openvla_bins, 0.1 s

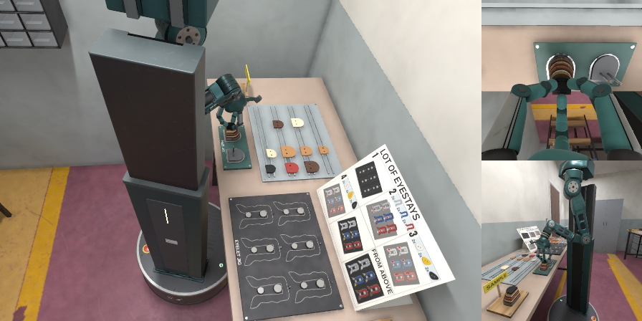R -37 -146 1230, -9 60 79, -37 72 -59, 21, tips 0 -17 153, 17 10 153, -18 10 153. Base. Camera 979, 10 -60 -80

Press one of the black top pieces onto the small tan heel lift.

128 128 128 128 128 128 11 128 128 128 128 128 128 128 128 128 128 128 128
